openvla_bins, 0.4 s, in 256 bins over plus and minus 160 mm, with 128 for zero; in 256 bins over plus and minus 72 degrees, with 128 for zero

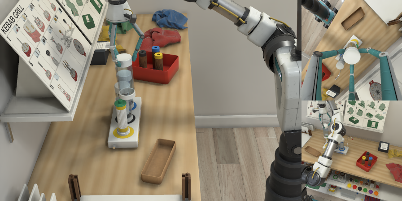R -91 -138 1514, 6 84 54, -99 11 -6, 52, tips 0 -32 199, 28 16 199, -29 17 200. Base. Camera 1042, -5 -84 -54

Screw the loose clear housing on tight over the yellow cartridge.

121 134 130 127 125 126 55 128 128 128 128 128 128 128 128 128 128 128 128
